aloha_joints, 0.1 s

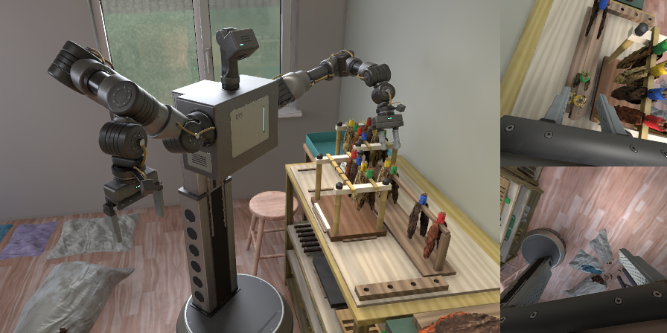R joints 15 136 -22 112 -69 40 104, 270 -599 405, 0 0 -100, 0 -100 0, 110. L joints 129 75 -124 116 -57 11 -87, 498 407 275, 38 -36 -85, -67 -74 1, 44. Torso joints 767. Camera 940 -1033 931, -55 70 -46, 79 61 -3
[2.245, 1.300, -2.167, 2.028, -0.992, 0.190, -1.525, 0.40, 0.266, 2.375, -0.386, 1.959, -1.210, 0.695, 1.821, 1.00, 0.767]

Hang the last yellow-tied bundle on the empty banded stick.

[2.211, 1.314, -2.177, 2.011, -0.959, 0.201, -1.602, 0.40, 0.267, 2.375, -0.387, 1.959, -1.210, 0.695, 1.820, 1.00, 0.767]
